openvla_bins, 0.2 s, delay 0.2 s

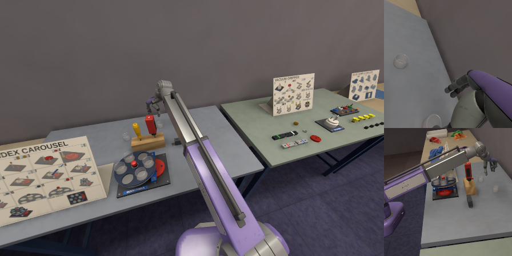R -252 -98 849, -1 75 67, -86 -34 37, 63, tips 15 8 122, 24 86 123, 6 86 123, -9 32 79, -18 32 70. Base. Camera 644, 0 -74 -67

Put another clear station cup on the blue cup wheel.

129 141 151 128 132 132 171 128 128 128 128 128 128 128 128 128 128 128 128 128 128 128 128 128 128
